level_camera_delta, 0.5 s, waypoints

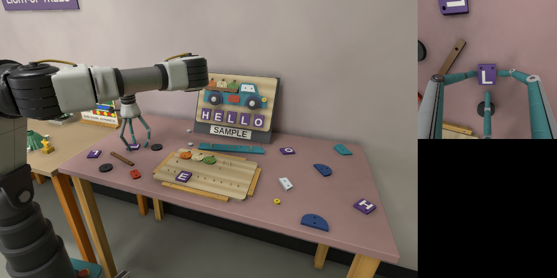R -333 534 959, 1 100 0, 52 0 85, 59, tips 0 -36 199, 31 18 200, -31 18 199. Base. Camera 546, -1 47 88, 100 1 0

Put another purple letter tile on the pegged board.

R501501500500500500488t500508500i493496500m506496500
